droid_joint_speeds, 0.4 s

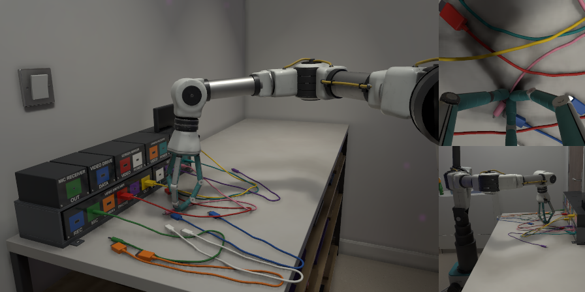R joints 100 49 -95 87 -87 79 61, 618 -194 11, 8 10 -99, -92 38 -3, 0, tips 0 -12 199, 3 0 199, -4 1 199. Torso joints 246. Base. Camera 199 549 393, 37 -89 -25, -93 -38 -1

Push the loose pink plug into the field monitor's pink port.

[0.14, 0.01, 0.07, 0.02, 0.07, 0.17, 0.01, 0.87, 0.000, -0.006, 0.002, 0.010, 0.004, 0.007, -0.006, 0.003, 0.004, 0.001, 0.000, 0.000, 0.000]
